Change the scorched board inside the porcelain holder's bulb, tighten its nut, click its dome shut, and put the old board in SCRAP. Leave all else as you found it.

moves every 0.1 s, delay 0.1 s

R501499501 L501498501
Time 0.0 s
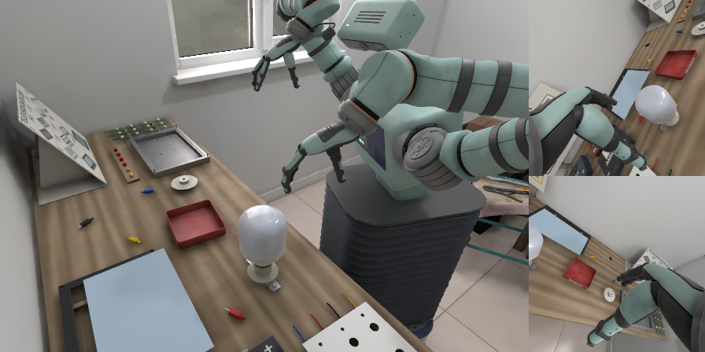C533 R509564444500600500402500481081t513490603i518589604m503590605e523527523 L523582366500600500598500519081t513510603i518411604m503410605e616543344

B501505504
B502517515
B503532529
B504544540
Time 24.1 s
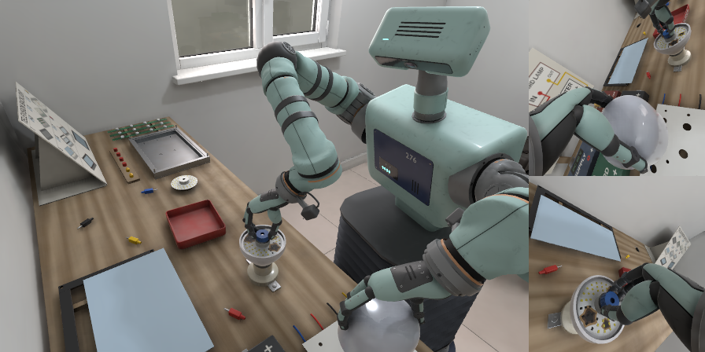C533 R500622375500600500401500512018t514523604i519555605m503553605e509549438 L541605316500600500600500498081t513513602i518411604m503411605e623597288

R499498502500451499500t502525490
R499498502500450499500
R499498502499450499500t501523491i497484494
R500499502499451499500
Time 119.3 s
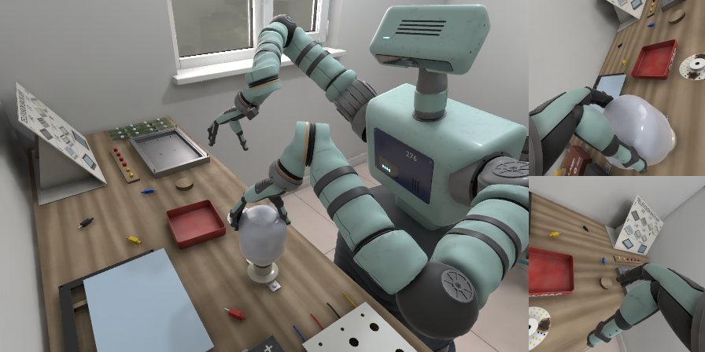C533 R477604443500600500405500533081t513489603i518588605m503589605e515543507 L500614375507600498600493498081t512513602i518411603m503411605e555592314

L501505500
L501502500
L501500500
L501498500
L501498500
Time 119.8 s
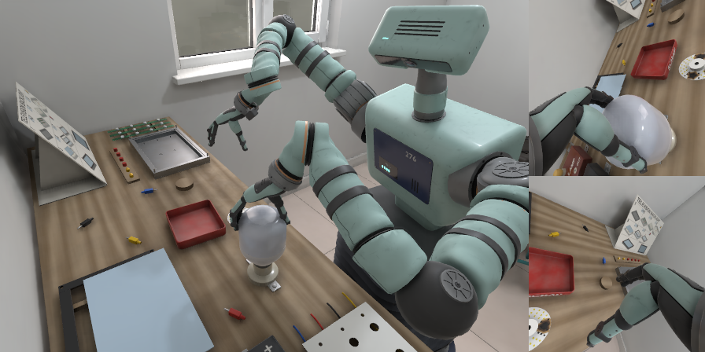C533 R477604443500600500405500533081t513489603i518588605m503589605e515543507 L500613375507600498600492498081t513512602i518411604m503411605e555591314

hold
hold
hold
hold
hold
hold
hold
Lt501465502m501513500
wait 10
Lt500466502
hold
hold
hold
hold
hold
hold
hold
hold
hold
Lt501472503i499521503m501511501
L500500500t499490503i499508502m501504501
Lt500501500i500499500m500499500
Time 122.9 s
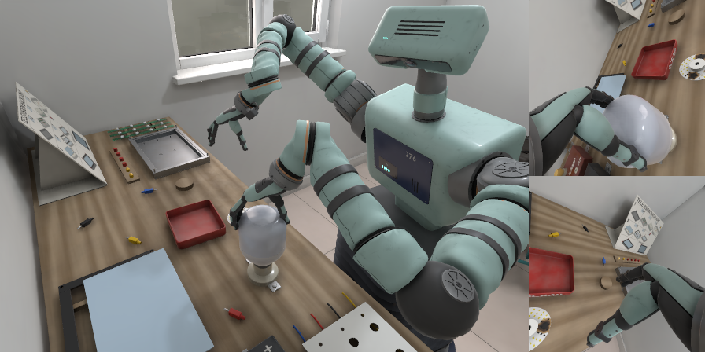C533 R477604443500600500405500533081t513489603i518588605m503589605e516543507 L500613375507600497600493498081t513512603i518410603m503410604e555591314

Li500499499m500499500
L501500500t500499500i500498499m500498500
L501498500t500499500i500497498m500497499
L501490500t500502499i500494497m500495498
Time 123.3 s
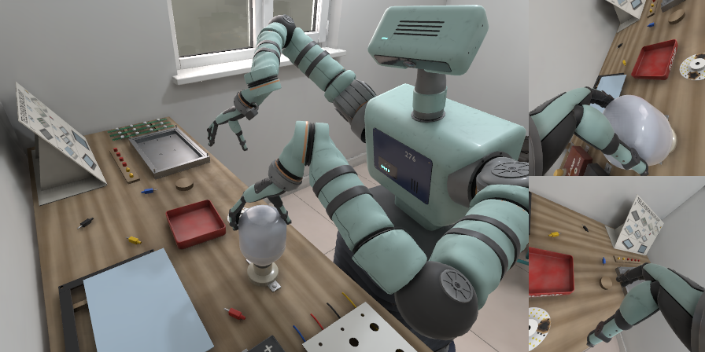C533 R477604443500600500405500533081t513489603i518588605m503589605e516543507 L500613375507600497600493498081t512515601i518408602m503409604e555591314

R501500499t500508501i500497500m500497500 L501481500500500501500t500509495i500489493m500491494e498492502
R503505497500498500500t500513501i500492500m500491500 L502468500t500513492i500484489m501487491e498484502
R506511493500495500500t500516501i500489500m500488500 L504459496501500501500t501507496i499497498m501499499
R509521487500492500500t500513500m500488500 L512464483501500502500t500500498i499496497m501498498
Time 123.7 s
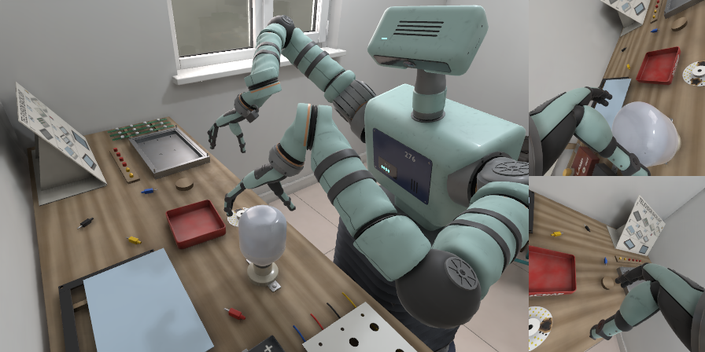C533 R477606442500600500405500530072t513498604i518581606m503584605e515543506 L500603374506600498600494498081t513524596i518395594m503398598e555586314

R511530481500490500500t500506500i500491499m500488500 L520474468t499503496i500495496m500495496
R513536477500488500500t500505500i500495500m500495500 L525485457501500502500t500507493m500489492e533501470
R514539475500486500500i500494500m500495500 L528493452m500491493e540509468
R513541477500485500500t500507500i500497500m500499500 L529497451500500501500e544511470
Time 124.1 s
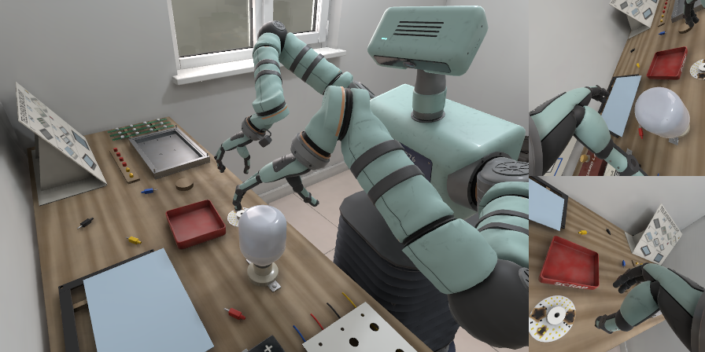C533 R482621433500600501401500514051t513508604i518572605m503572605e509546500 L508594360502600499600498498081t512529591i518391591m504392593e565580305

R511540482499486500500t501519498i499490500m500495500 L529497452500500501500e547510474
R508537488499486500500t500504500i500497500m500499500 L528498455500500501500e548510478
R505532493499487500500t500496500i500501500m500498500 L525497459e543508484
R503525498499490500500t499490501 L519498469
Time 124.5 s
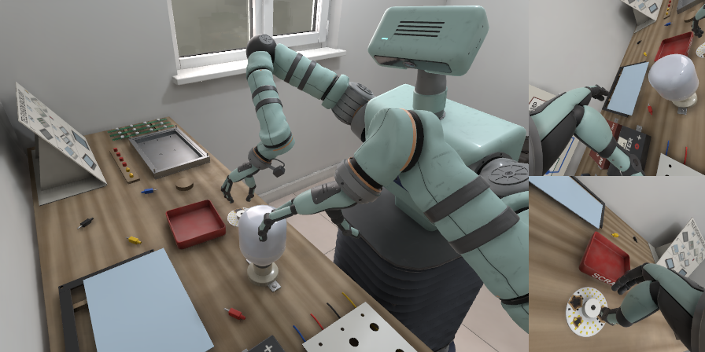C533 R486639426500600501400500492036t513519604i518565605m503569605e501553490 L520593339500600500600500498081t513532589i518390590m504389591e586584292

R501516500499493500500 L512499480
R500507502 L506499491
R500501502 L503499498
hold
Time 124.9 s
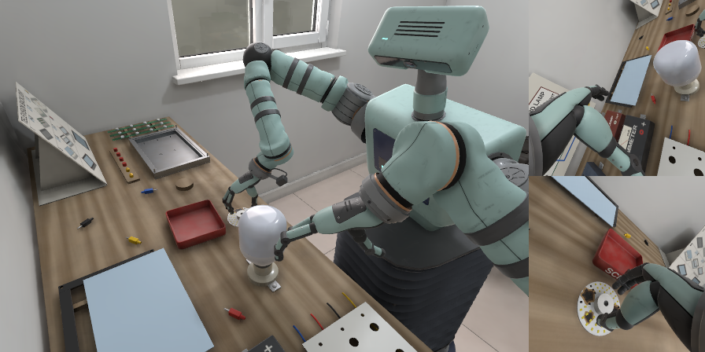C533 R486645425500600500401500484046t512510605i518569605m503568605e499558490 L524593331500600500600500498081t513532589i518390590m504389591e597585289

L501499501500500501500
hold
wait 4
R501499502
hold
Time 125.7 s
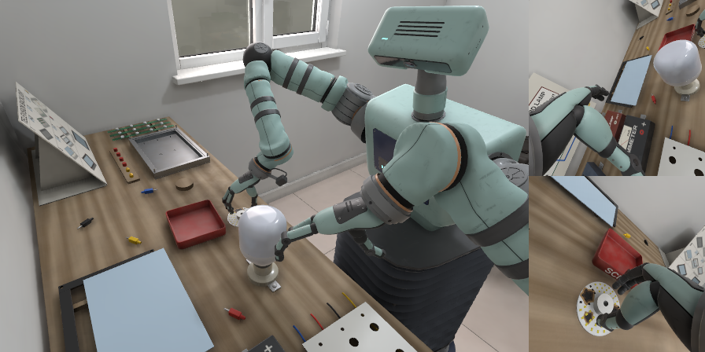C533 R486645425500600500401500484046t512510605i518569605m503568605e499558490 L524593331500600500600500498081t513532589i518390590m504389591e597586289

L500498502
hold
L501499501
R500500501t500502500i500499500
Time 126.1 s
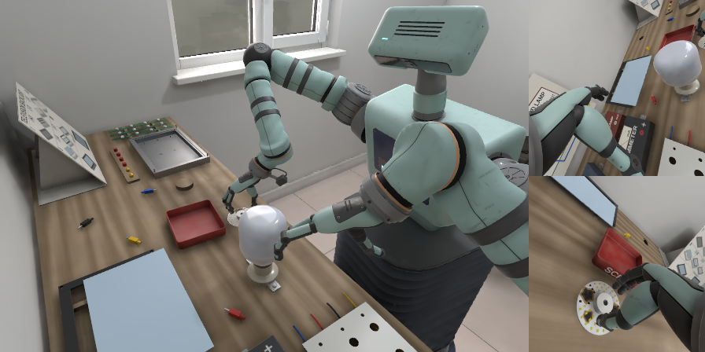C533 R486645426500600500401500484046t512510605i518569605m503568605e499558490 L524593331500600500600500498081t513532589i518390590m504389591e597585289

R500504500t500507499i500496500m500498500
R501508500t500503500i500498500
R501509501t500507500i500493500m500492500
R501506501t500511500i500489500m500488500
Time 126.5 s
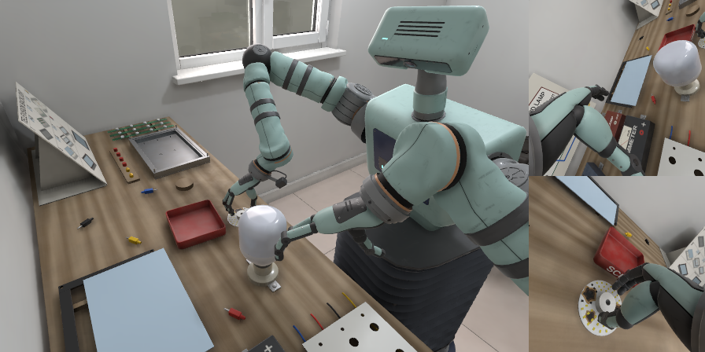C533 R486647425500600500401500484040t513514604i518566605m504567605e498560489 L524593331500600500600500498081t513532589i518390590m504389591e597586289

Rt500511500i500488500m500488500
Rt500503500i500498500m500499500
Rt501508498i500496499m500500499
Rt502516495i499492497m500499498
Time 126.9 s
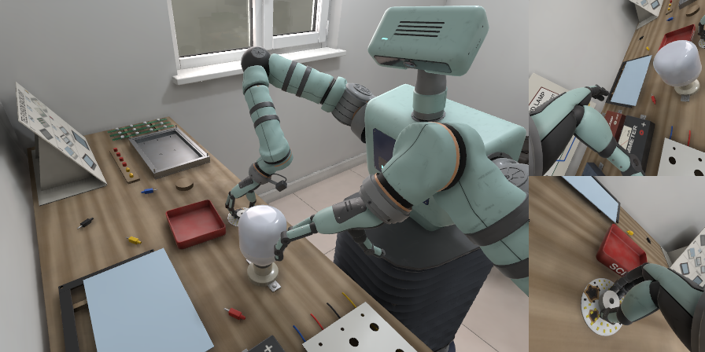C533 R486649426500600500401500484027t512519605i518559606m503558606e497561489 L524593331500600500600500498081t513532589i518390590m504389591e597586289

Rt502517495i499490497m500496498
Rt502517495i499486496m500493498
R500495501
R500489501t501516495
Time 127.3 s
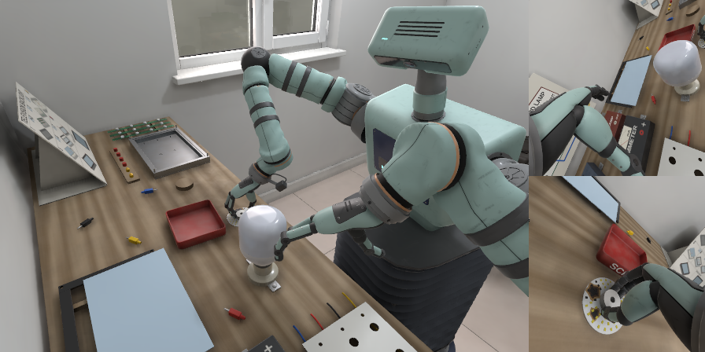C533 R486649426500600500401500484025t513522604i518560605m503559605e497561489 L524593331500600500600500498081t513532589i518390590m504389591e597586289

R500479500
R499468499
R489467497501501500500
R473475492
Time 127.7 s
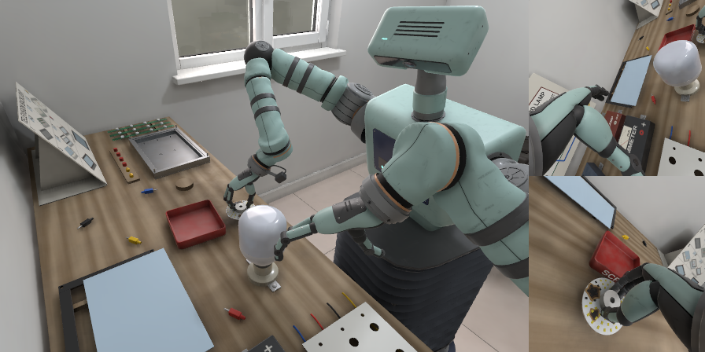C533 R485641425500600500401500484024t513521604i518559605m503558605e500556492 L524593331500600500600500498081t513532589i518390590m504389591e597586289

R461486488500501500500
R455494487
R456500487500501501500
R460503488
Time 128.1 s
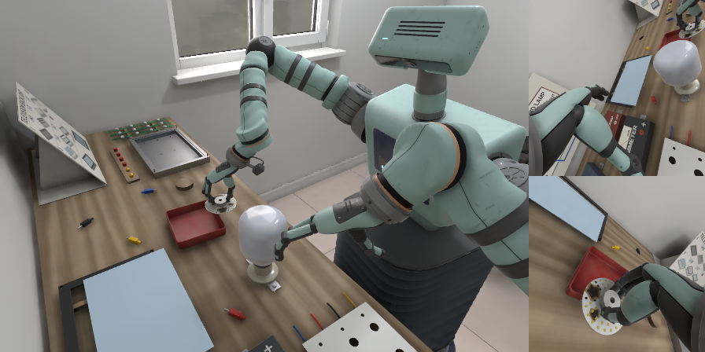C533 R470634421501600500401501486024t513521604i518559605m503558605e500555490 L524593331500600500600500498081t513532589i518390590m504389591e597586289

R470506491
R483509496499501501500
R493508499
R498504500 L501498501
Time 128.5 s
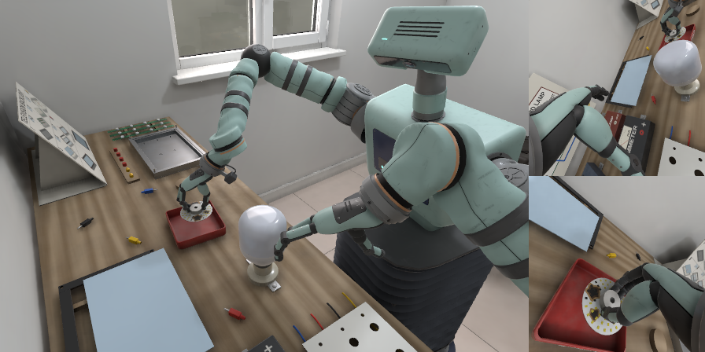C533 R456637416501600500401501487024t513521604i518559605m503558605e497559484 L524593331500600500600500498081t513532589i518390590m504389591e597586289

hold
hold
hold
hold
R501505501
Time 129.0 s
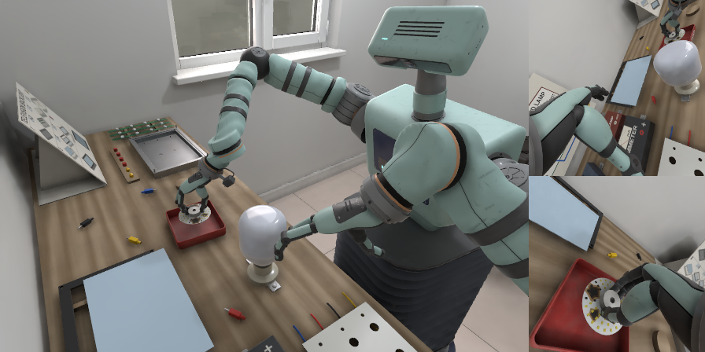C533 R455638416500600500401500487024t513521604i518559605m503558605e497560484 L524593331500600500600500498081t513532589i518390590m504389591e597585289

R501511500e497505493
R501516500
R501518500
R501514500
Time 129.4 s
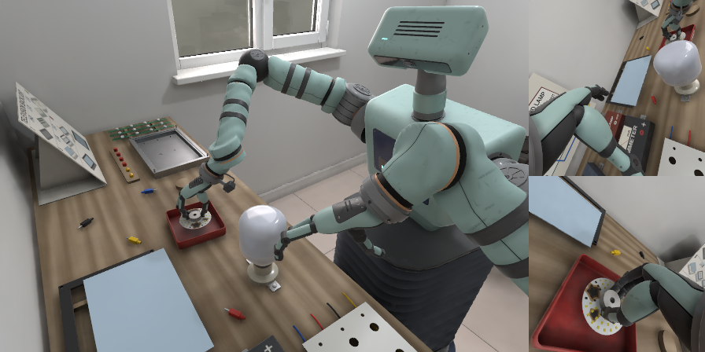C533 R455643416500600500401500487024t513521604i518559605m503558605e496562482 L524593331500600500600500498081t513532589i518390590m504389591e597586289

R501508501t500513497i500490498m501496499
R501503501t500504499i500497499m500499499
R501501501t500499500i500501500m500501500
Rt500499500m500501500
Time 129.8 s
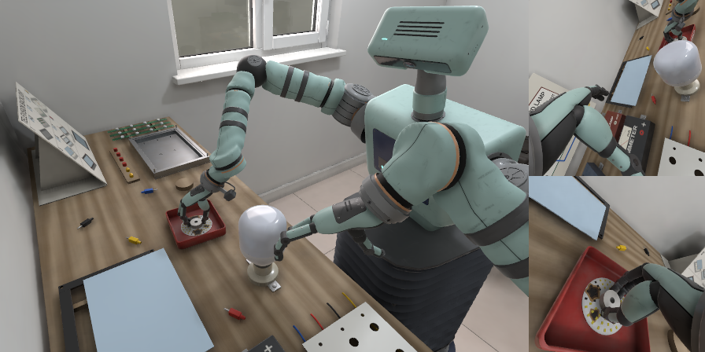C533 R455648416500600500401500487025t512521604i518559605m503558605e495565481 L524593331500600500600500498081t513532589i518390590m504389591e597585289

Rt500499500i500502500m500502500
Rt500498500i500502500m500503500
Rt500494500i500506500m500506500
Rt500491500i500508500m500508500
R501497501i500506500
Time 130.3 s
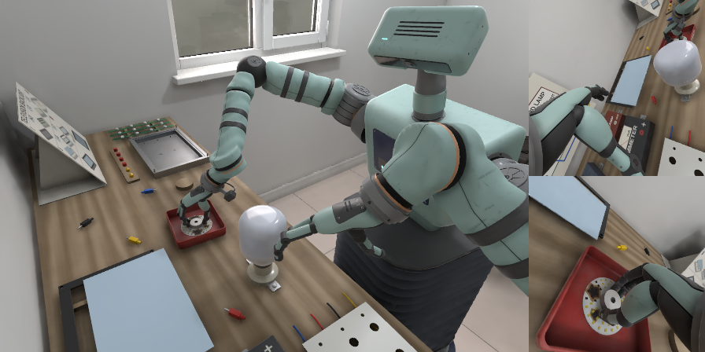C533 R455649416500600500401500487032t512517604i518563605m503562605e495565481 L524593331500600500600500498081t513532589i518390590m504389591e597586289

R501492501
R501484501
R502473501
R503464502m500501500
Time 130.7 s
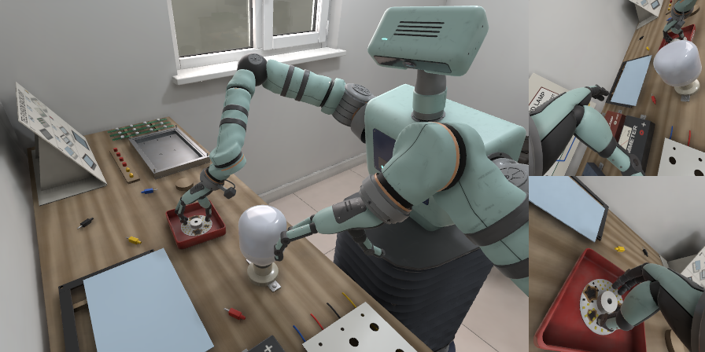C533 R455646416500600500401500487046t512510604i518569605m503568605e495563482 L524593331500600500600500498081t513532589i518390590m504389591e597586289

R508457504t500494500i500506500m500507500
R514454507t500488500i500512500m500512500
R519457509t500483500i500516500m500516501
R521460510t501484499i500515499m500516501
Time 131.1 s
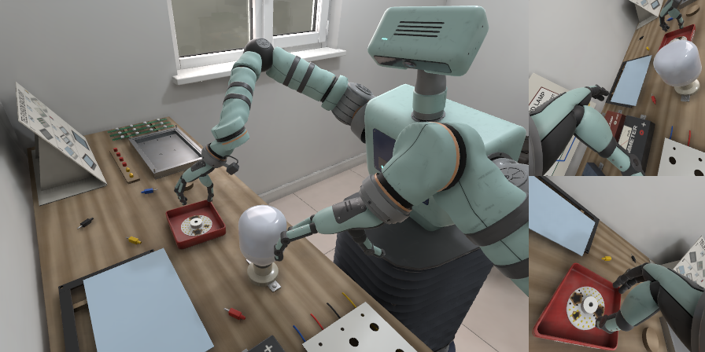C533 R459628417500600500401500487056t512505605i518574605m503574605e500554488 L524593331500600500600500498081t513532589i518390590m504389591e597585289

R517468509m501510500
R511478507
R506488504
hold
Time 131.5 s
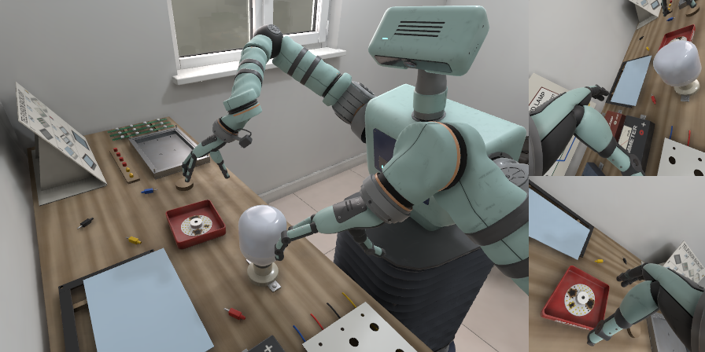C533 R466614421500600500401500487081t513490603i518589604m504589606e506547494 L524593331500600500600500498081t513532589i518390590m504389591e597586289

hold
hold
hold
hold
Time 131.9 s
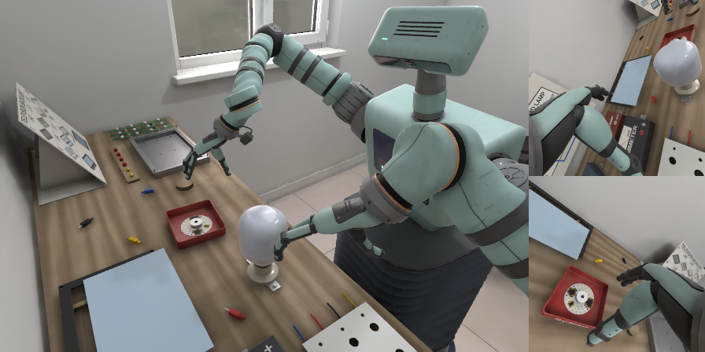C533 R466614421500600500401500487081t513489603i518589604m504589605e506547494 L524593331500600500600500498081t513532589i518390590m504389591e597586289

hold
hold
hold
hold
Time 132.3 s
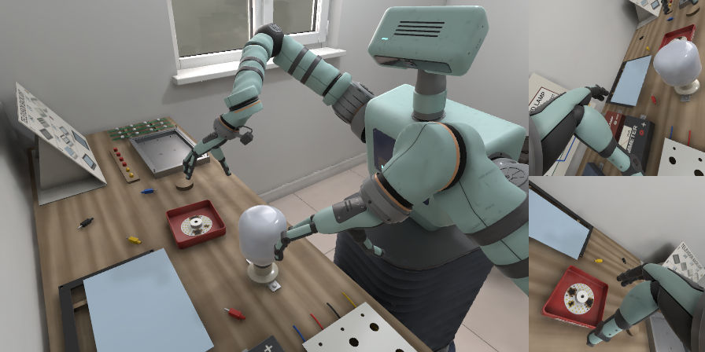C533 R466614421500600500401500487081t513489603i518589604m504589605e506547494 L524593331500600500600500498081t513532589i518390590m504389591e597586289

hold
hold
hold
hold
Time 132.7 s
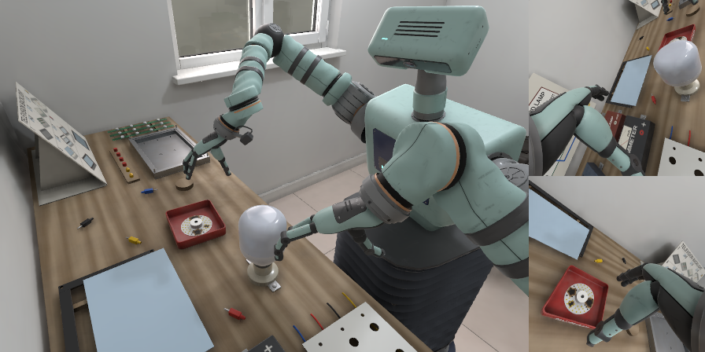C533 R466614421500600500401500487081t513489603i518589604m504589605e506547494 L524593331500600500600500498081t513532589i518390590m504389591e597586289

done
